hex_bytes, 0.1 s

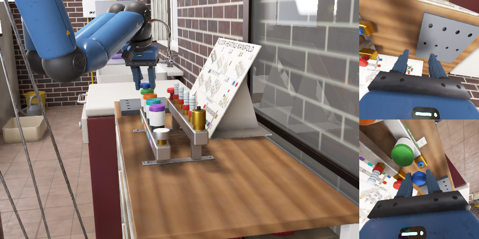R -112 218 1287, 5 96 26, -98 0 19, 36. L -155 218 1489, 26 97 4, -18 0 98, 52. Base. Camera 1261, -1 25 97, 100 2 0

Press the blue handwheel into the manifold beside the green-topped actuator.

7F68188697FE8037F6B95800800800800800800724800800800
